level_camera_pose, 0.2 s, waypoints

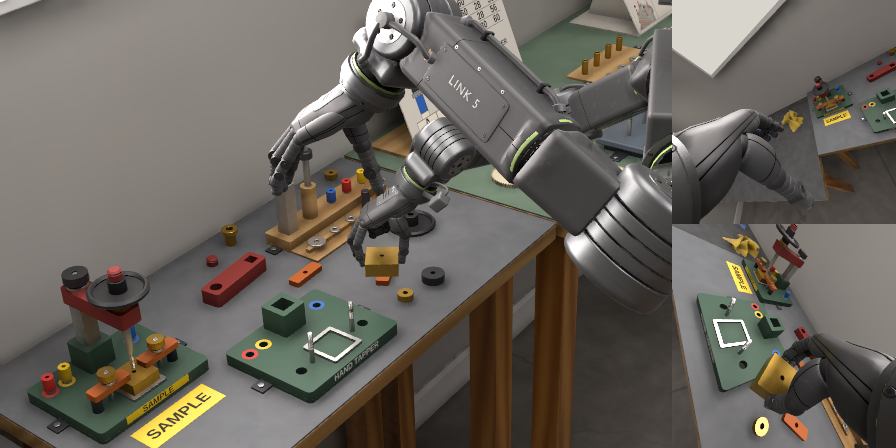R 11 898 1448, 0 100 0, -100 0 9, 44, tips 12 12 105, 19 69 105, 5 69 105, -9 36 47, -19 35 43. L -42 538 1023, 0 100 0, 97 0 -26, 81, tips 13 10 103, 18 -89 104, 3 -90 105, -11 -90 102, -24 -88 86. Base. Camera 1010, -3 50 87, 100 7 0
R503725612500600500400500509044t500500500i500500500m500500500r500500500l500500500 L490635506500600500597500474081t500500500i500500500m500500500r500500500l500500500 B500500500

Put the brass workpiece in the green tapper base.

R498722606499600500403499523030t503537487i499479496m500480494r501499501l501499501
